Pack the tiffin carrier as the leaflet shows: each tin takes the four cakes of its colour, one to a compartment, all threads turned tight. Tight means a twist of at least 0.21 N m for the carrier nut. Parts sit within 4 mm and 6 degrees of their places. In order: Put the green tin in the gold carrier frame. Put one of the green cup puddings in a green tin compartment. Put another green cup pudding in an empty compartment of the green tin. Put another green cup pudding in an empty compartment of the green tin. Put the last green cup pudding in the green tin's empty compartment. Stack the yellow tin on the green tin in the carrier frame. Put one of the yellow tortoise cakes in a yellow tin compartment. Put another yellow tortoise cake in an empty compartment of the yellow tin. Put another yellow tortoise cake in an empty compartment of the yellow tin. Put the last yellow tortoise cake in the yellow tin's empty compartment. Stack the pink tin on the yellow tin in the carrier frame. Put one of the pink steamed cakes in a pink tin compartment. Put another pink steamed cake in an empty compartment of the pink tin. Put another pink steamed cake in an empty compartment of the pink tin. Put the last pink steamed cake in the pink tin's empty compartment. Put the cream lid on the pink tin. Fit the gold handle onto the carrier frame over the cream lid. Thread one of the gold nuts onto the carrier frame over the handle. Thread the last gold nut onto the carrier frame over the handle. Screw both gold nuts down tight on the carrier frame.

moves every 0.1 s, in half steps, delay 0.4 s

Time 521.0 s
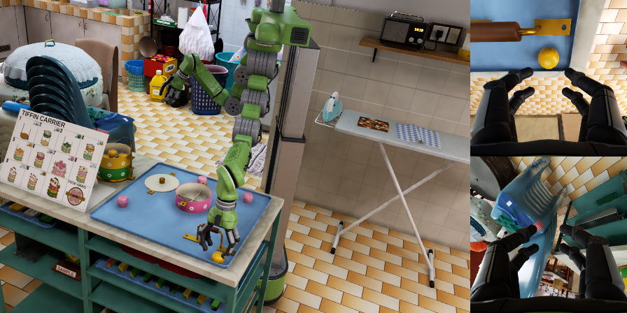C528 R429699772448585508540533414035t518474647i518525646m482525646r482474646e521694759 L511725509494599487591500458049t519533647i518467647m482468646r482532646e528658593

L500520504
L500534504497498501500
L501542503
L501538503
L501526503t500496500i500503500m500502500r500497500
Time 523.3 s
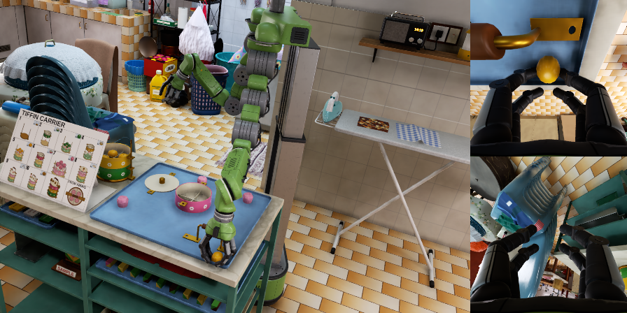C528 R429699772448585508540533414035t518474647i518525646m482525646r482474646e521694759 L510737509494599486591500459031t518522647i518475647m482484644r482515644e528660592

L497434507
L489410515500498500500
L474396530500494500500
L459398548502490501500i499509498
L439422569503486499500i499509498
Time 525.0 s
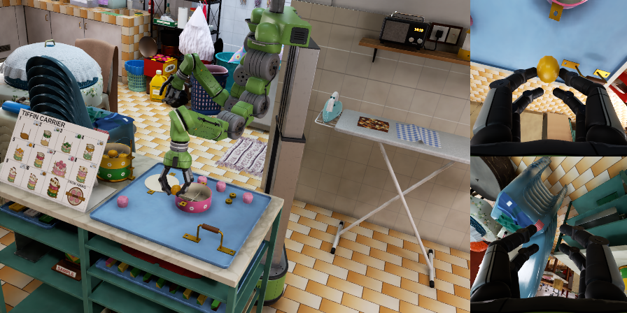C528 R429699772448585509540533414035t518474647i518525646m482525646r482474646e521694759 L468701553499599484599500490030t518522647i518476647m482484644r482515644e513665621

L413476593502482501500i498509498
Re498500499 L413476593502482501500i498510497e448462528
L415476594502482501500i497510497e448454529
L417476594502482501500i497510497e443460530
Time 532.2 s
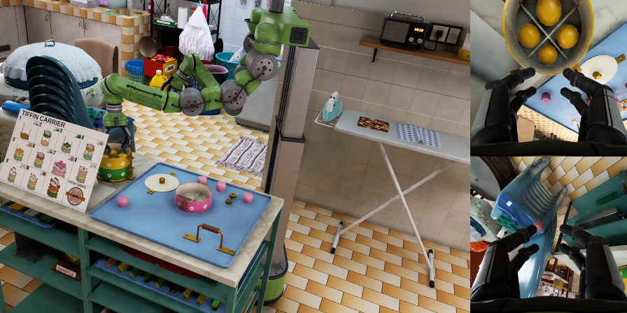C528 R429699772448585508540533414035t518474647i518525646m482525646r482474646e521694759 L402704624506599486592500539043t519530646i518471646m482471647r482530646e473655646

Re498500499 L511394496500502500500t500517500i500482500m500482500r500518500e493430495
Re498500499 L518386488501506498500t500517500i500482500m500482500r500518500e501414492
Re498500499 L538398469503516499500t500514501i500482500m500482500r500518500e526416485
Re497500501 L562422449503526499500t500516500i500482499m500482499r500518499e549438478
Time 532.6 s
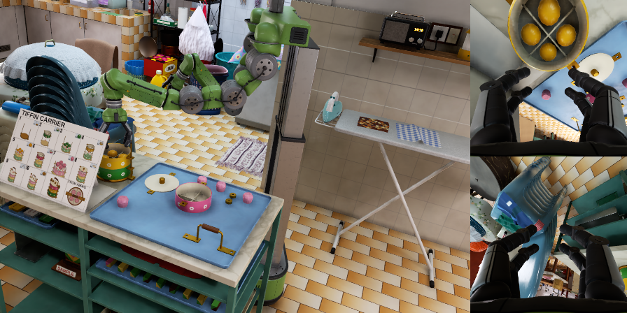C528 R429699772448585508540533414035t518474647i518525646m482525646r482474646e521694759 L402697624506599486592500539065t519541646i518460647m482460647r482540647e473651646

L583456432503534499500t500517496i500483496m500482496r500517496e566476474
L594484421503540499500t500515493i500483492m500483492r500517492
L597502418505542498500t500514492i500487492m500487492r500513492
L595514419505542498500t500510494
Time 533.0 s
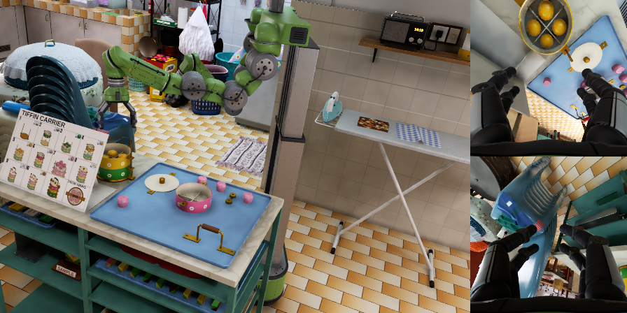C528 R429700772448585508540533414035t518474647i518525646m482525646r482474646e522694759 L405675621504599486594501533111t519563647i518437647m482437647r482563647e476635644

L589538423503538497500e559536476
Re491506500 L584560430502536496500t500501499e551556479
Re496500500 L584564430502536496500e546560479
L584554428503538497500e546544479
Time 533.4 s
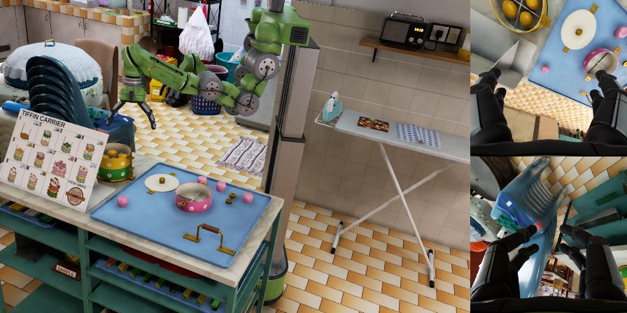C528 R429699772448585508540533414035t518474647i518525646m482525646r482474646e522694758 L423669605499599488600501506126t519583641i518416640m482416641r482584640e492634639

Re498498499 L590550426503538497500e542538479
L590546424503538497500e540532478
L590544426502538496500
L590544426502538496500
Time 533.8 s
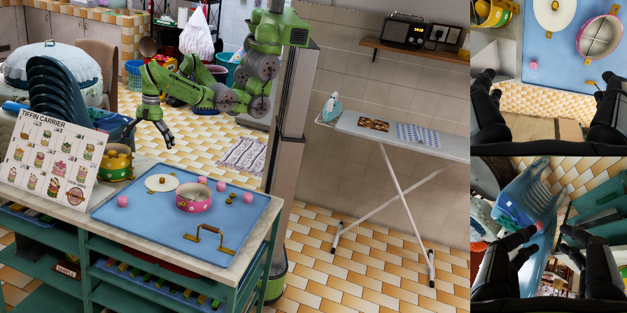C528 R429699772448585508540533414035t518474647i518525646m482525646r482474646e521695759 L441680590497600491597501478126t519589637i518412638m482412638r482587638e504644634

L587542427502538496500
L587544427501540498500
L588544425501540498500
L590544426502538496500
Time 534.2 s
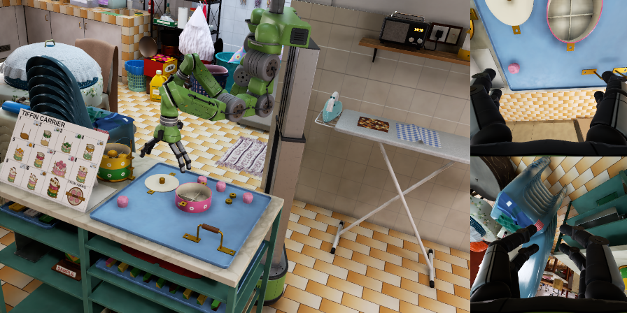C528 R429699772448585508540533414035t518474647i518525646m482525646r482474646e521695759 L460690573497600495587500451126t519588638i518412638m482412638r482588638e513651630

L589544428500538496500
L586544429499538497500
L576546437499534497500
L562548449499526497500
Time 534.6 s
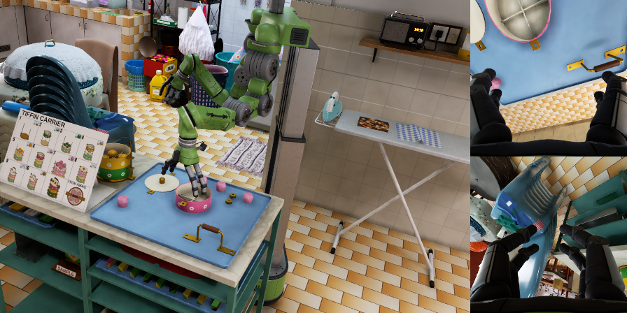C528 R429699772448585508540533414035t518474647i518525646m482525646r482474646e521695759 L478700557497600498569501428126t519588638i518412638m482412638r482588638e519653623

L539540467499516497500
L520528485498510499500
L508512497
hold
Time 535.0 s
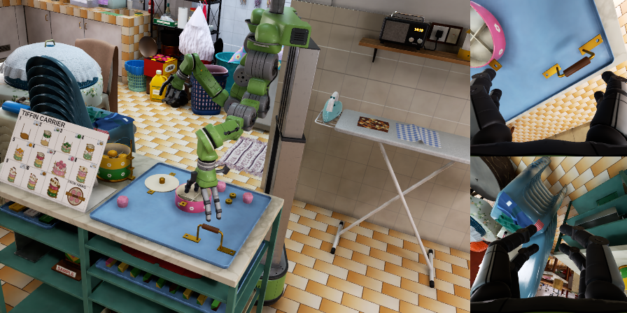C528 R429699772448585508540533414035t518474647i518525646m482525646r482474646e521695759 L496710542499600501547501411126t519588638i518412638m482412638r482588638e524653614

hold
L502498501
hold
B502493500
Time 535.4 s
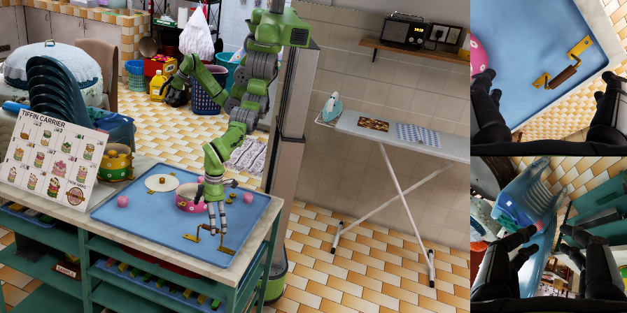C528 R429699772448585508540533414035t518474647i518525646m482525646r482474646e521695759 L502717537500600501538501408126t519588638i518412638m482412638r482588638e525655611

B506482500
B510469500
B513457500
B515448500
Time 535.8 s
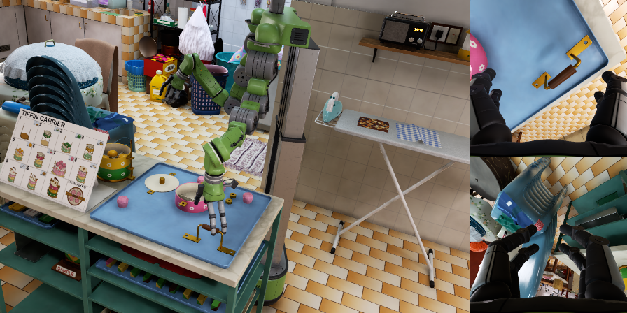C528 R429699772448585508540533414035t518474647i518525646m482525646r482474646e521695759 L502717537500600500539500408126t519588638i518412638m482412638r482588638e525655611

L498494510498500499500 B517442500
B518439500
L503502497 B518440500
B517443500
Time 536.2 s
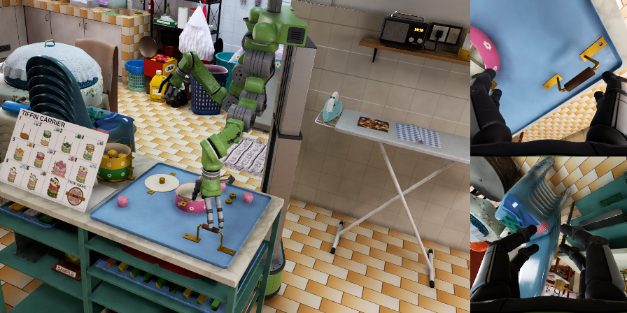C528 R426699783448585509540533414035t518474647i518525646m482525646r482474646e517695771 L498717548499600501539501408126t519588638i518412638m482412638r482588638e522655624

B515450500
B513458501
B509469500
B505482500
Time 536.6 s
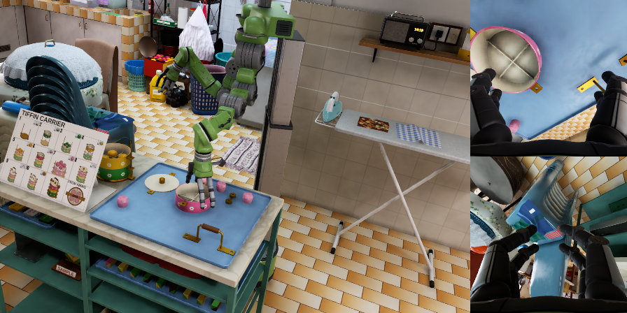C528 R417700810448585508540533414035t518474647i518525646m482525646r482474646e509695796 L490717575500600500539500408126t519588638i518412638m482412638r482588638e514655648

hold
hold
hold
hold
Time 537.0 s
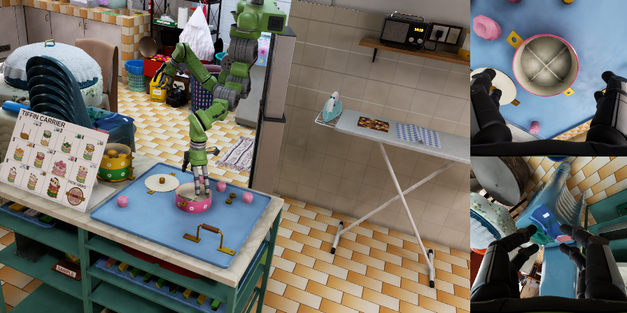C528 R411700828448585508540532414035t518474647i518525646m482525646r482474646e503695814 L485716594500600499539499408126t519588638i518412638m482412638r482588638e508655667

hold
hold
hold
hold
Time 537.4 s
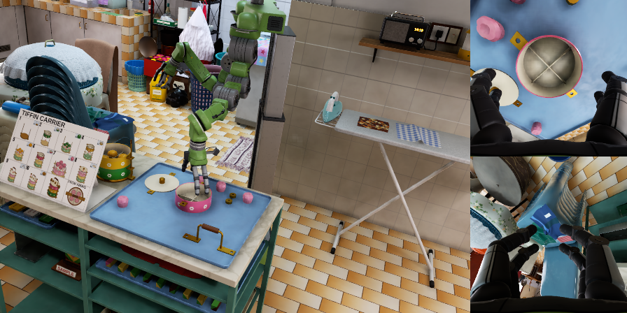C528 R412699828448585508540533414035t518474647i518525646m482525646r482474646e503695815 L485717594500600500539500408126t519588638i518412638m482412638r482588638e508655668

hold
hold
hold
hold
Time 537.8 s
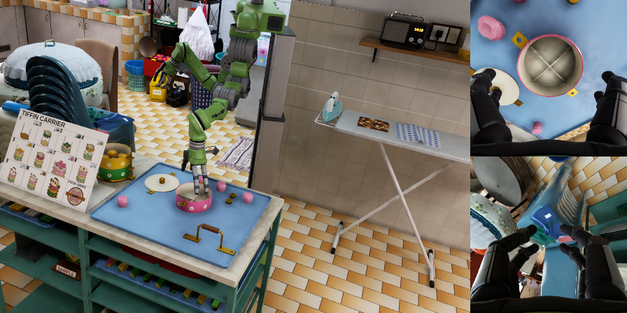C528 R411700829448585508540533414035t518474647i518525646m482525646r482474646e503695816 L484717595500600500539500408126t519588638i518412638m482412638r482588638e508655668

hold
hold
hold
L502512501
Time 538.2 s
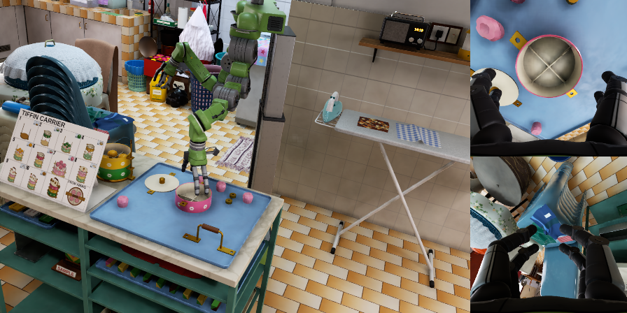C528 R411699828448585508540533414035t518474647i518525646m482525646r482474646e503695816 L484717594500600500539500408126t519588638i518412638m482412638r482588638e508655668

L502526501
L504544502
L504556502
L502550501
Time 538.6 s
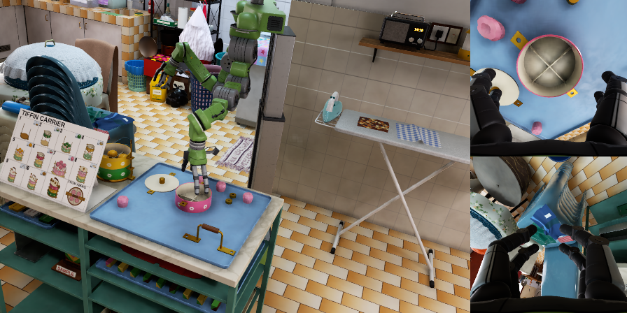C528 R411699829448585508540533414035t518474647i518525646m482525646r482474646e503695816 L484717594500600500539500408126t519588638i518412638m482412638r482588638e508655668

L502532501t500497502i500501501m500503502r500499501
L502516501t500491506i500507505m500509506r500493505
L504508502t500488507i500511507m500512507r500489507
Lt500489506i500511507m500512506r500489507
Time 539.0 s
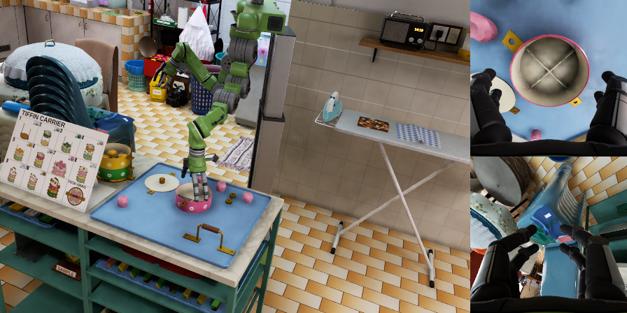C528 R411699829448585508540533414035t518474647i518525646m482525646r482474646e503695816 L485726594500600501539500408126t519588638i518412638m482412638r482588638e508659668

Lt500491504i500511505m500511504r500489505
L501498503t500498501i500511503m500498499r500494502
Lt500503499i500504502m500503502
Lt500496501i500512504m500513505r500487505
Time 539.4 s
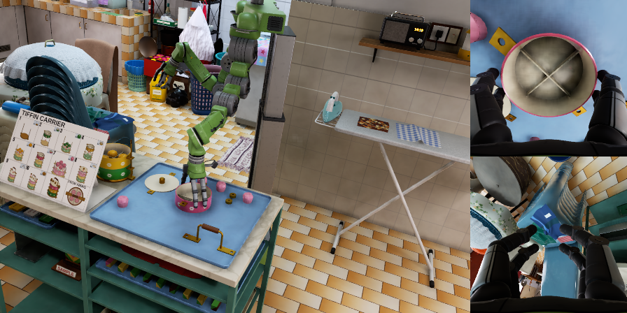C528 R411699829448585508540533414035t518474647i518525646m482525646r482474646e503695816 L485731594500600500539500408126t519580643i518418642m482419643r482582642e507661667

Lt500488503i500520506m500524507r500478507
Lt500487504i500522506r500477507
Lr500476507
hold
hold
L501500503
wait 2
L498486504500502500500
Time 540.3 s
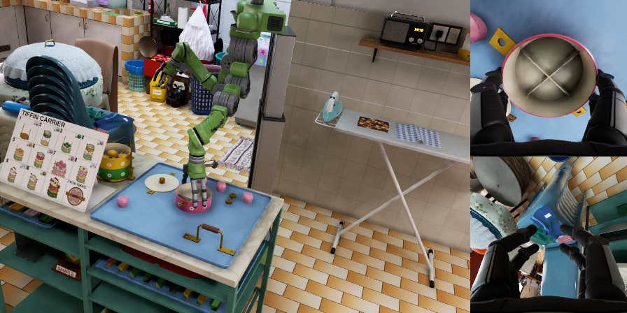C528 R411699829448585508540533414035t518474647i518525646m482525646r482474646e503695816 L485731594500600500539500408126t519576645i518426645m482426646r482576645e508661668

L492468508500504500500
L479436513500512500500
L462414522500520500500
L438406536500530500500
L421408546500538500500t499487504i500519506m500519506
L415412550500544500500
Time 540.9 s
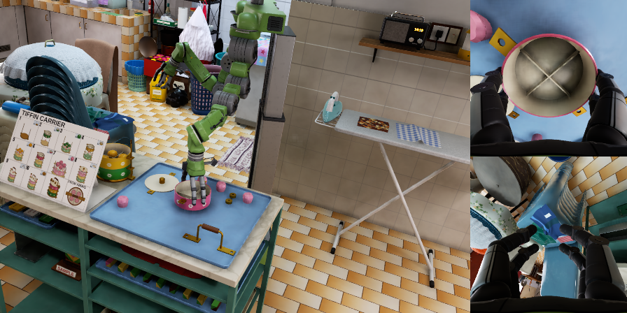C528 R411699828448585508540533414035t518474647i518525646m482525646r482474646e503695816 L483727595500600500537500407126t519576645i518426645m482426646r482576645e507661668

Re500500500 L410412550500546500500e463446514
L410412550502544501500
L412410551502544501500i500521506m500521506r500478506e458454506
L411414553502546501500e455464504
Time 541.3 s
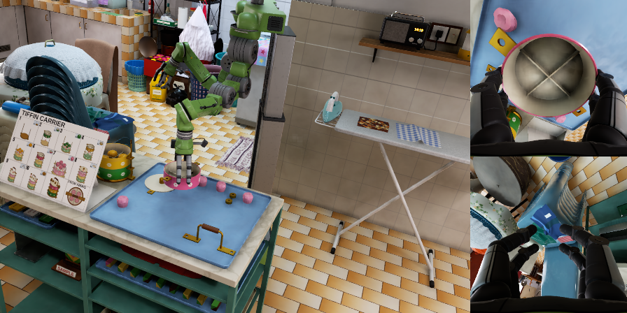C528 R411699829448585508540533414035t518474647i518525646m482525646r482474646e503695816 L469709603500600499514499401126t519575645i518426645m482425646r482576645e503654672

L409418554502546501500e450462504
L401434557500548500500e446466504
L395456561500552500500e440476506
L389478563502556501500e437482509
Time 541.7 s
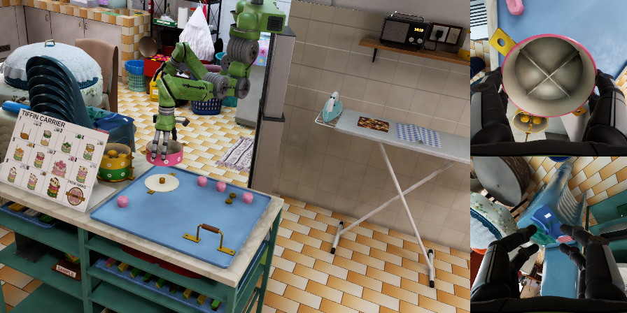C528 R411699829448585508540533414035t518474647i518525646m482525646r482474646e503695815 L450691613500600500481500402126t519575645i518425645m482425646r482575645e495644675

L388490564501556503500e434482510
L388494564501556503500e431486513
L391496563499554502500e429486512
L406498555498546504500
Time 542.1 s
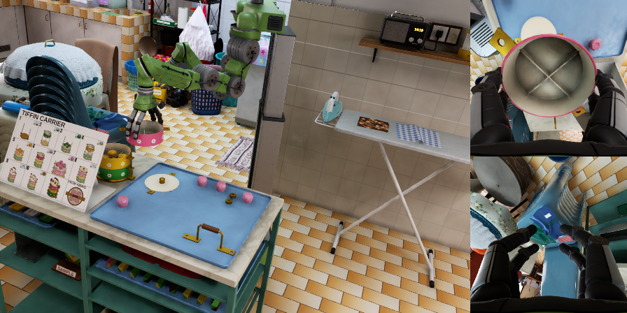C528 R411699829448585508540533414035t518474647i518525646m482525646r482474646e503695815 L428680625501600500446500416126t519575645i518425645m482425646r482575645e484637676

L426502544500538504500
L451504531500526504500
L470506519499516502500
Re497498501 L484504511499508502500e484512502
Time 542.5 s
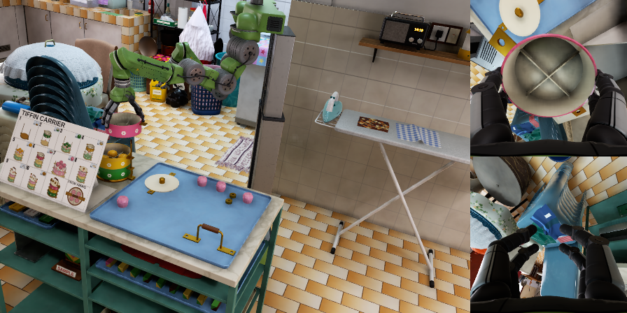C528 R411699829448585508540533414035t518474647i518525646m482525646r482474646e503695816 L404680638501600501417502444126t519575645i518425645m482425646r482575645e469633678

L494500504499504502500
hold
hold
hold
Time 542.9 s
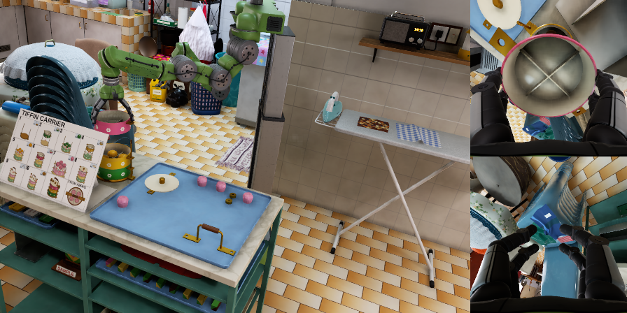C528 R411699829448585508540533414035t518474647i518525646m482525646r482474646e503695816 L393681644501600501408501460126t519575645i518425645m482425646r482575645e460631680

L503496503499500502500
hold
hold
hold
hold
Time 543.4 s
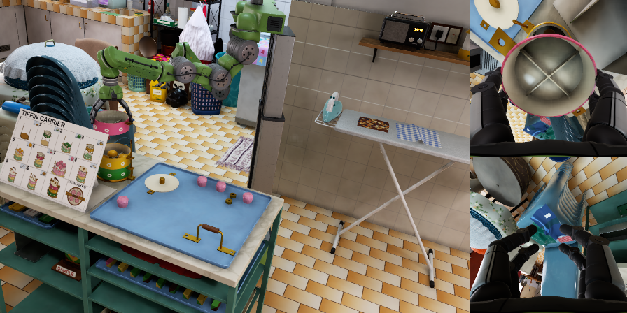C528 R411699829448585508540533414035t518474647i518525646m482525646r482474646e503695816 L392682644500600501408501461126t519575645i518425645m482425646r482575645e459632680

hold
L505494502t500487504i500520506r500479506
hold
hold
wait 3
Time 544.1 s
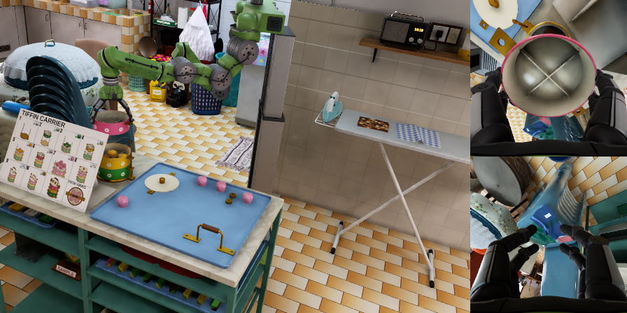C528 R411699829448585508540533414035t518474647i518525646m482525646r482474646e503695816 L392682644500600501408500461126t519575645i518425645m482425646r482575645e460633680

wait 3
L508500492
L512506483
L517516472
L518526469
L514542478
L507550494
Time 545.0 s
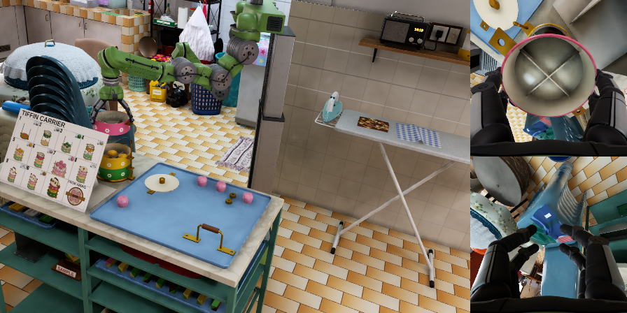C528 R411699829448585508540533414035t518474647i518525646m482525646r482474646e503695816 L393682643500600500408500461126t519575645i518425645m482425646r482575645e460633680

L503546503
L502534505500500500500t500486504i500519505m500520505
L503536503
L504542502
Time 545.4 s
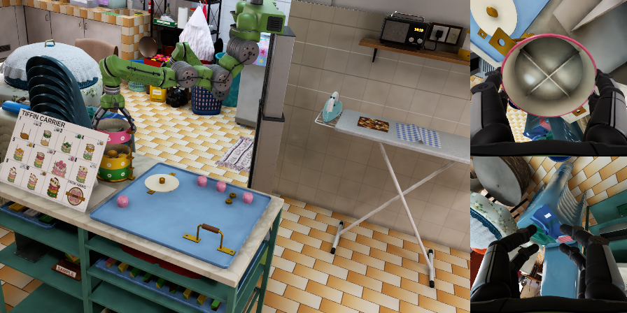C528 R411699829448585508540533414035t518474647i518525646m482525646r482474646e503695816 L396690637500600501408500461126t519575645i518425645m482425646r482575645e461636677

L504538502
L504528502t499489504i500514505m500515505r500484505
L503514503t500497501i500505502m500505502r500495502
L503502503t500501500i500499500m500499500r500501500
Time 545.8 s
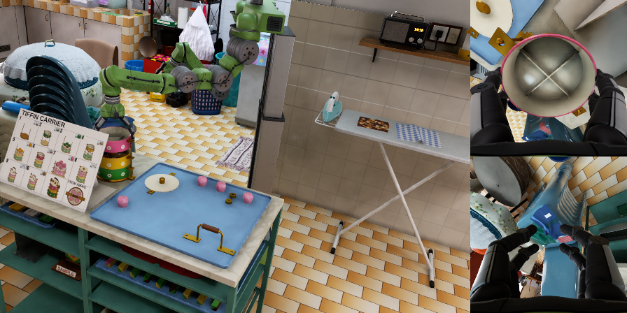C528 R411699829448585508540533414035t518474647i518525646m482525646r482474646e503695816 L396699637500600501408501461126t519575645i518425645m482425645r482575645e462642677

Lt500501500m500499500r500501500
Lt500501500i500499500m500499500r500501500
Lt500501500i500499500m500499500r500501500
Lt500504498i500496498m500496498r500504498
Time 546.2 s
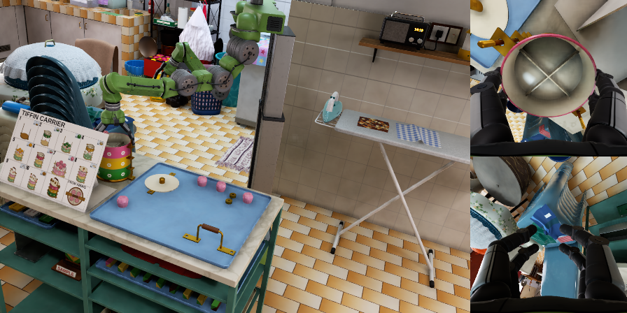C528 R411699829448585508540533414035t518474647i518525646m482525646r482474646e503695816 L396705637500600501408500461126t519576645i518424645m482424645r482576645e462645677

Lt500509494i500492495m500492495r500508495
Lt499506496i500494496m500494496r500505496
Lt499502498i500497498m500497498r500502498
hold
Lt500499501
hold
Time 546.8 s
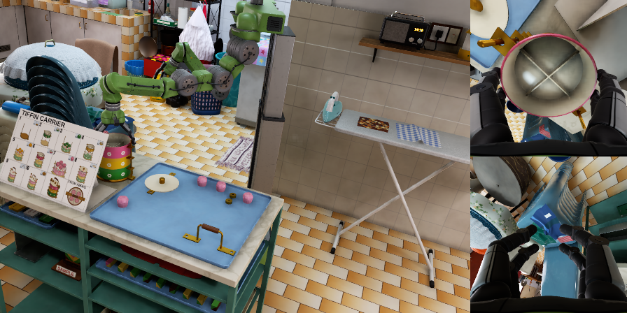C528 R411699829448585508540533414035t518474647i518525646m482525646r482474646e503695816 L396705637500600501408500461126t519582642i518419642m482419643r482582642e462645677

hold
L504484502
L508466501500496500500t500497502i500503502m500503502r500498502
L524438500500486500500t500492505i500509505m500509505r500492505
L547422497500474500500t500488506i500513506m500513506r500488506
L582428492498454499500t500490503i500512504m500512504r500487504
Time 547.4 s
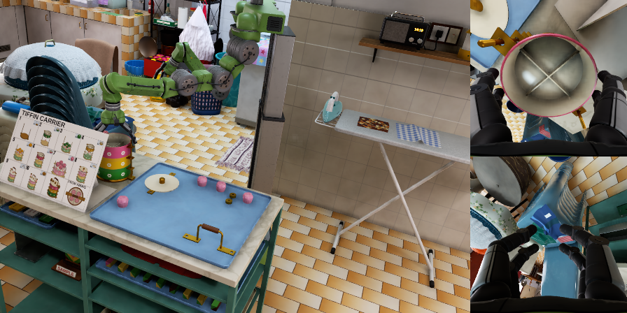C528 R411699829448585508540533414035t518474647i518525646m482525646r482474646e503695816 L396705637500600501408500461126t518584641i518415640m482415640r482584640e462645677

L612448488499434497500t500493501i500510502m500510502r500489502
L628472487501424498500t500496500i500511501m500510501r500489501
Re497498501 L632494484502422496500i500512500m500512500r500488500e584508517
L627522484502422495500t500496500i500512500m500512500r500488500e580510522
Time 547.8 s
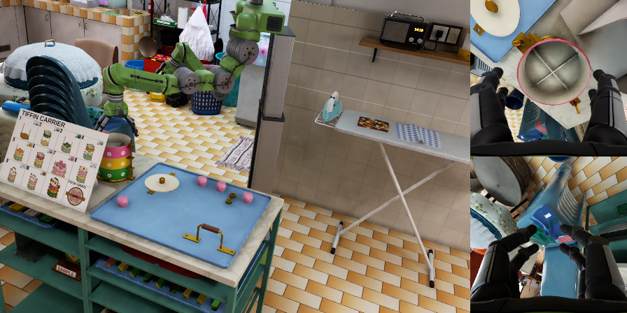C528 R411700829448585508540533414035t518474647i518525646m482525646r482474646e503695816 L400694637499600501412500452126t518576645i518423645m482423645r482578644e465643678

L622544486502424495500t500491500i500511500m500511500r500489500
L618562486502428495500t500489500i500512500m500512500r500488500
L615570487502432496500t500490500i500512500m500512500r500488500
L615574487502432496500t500491500i500512500m500511500r500488500
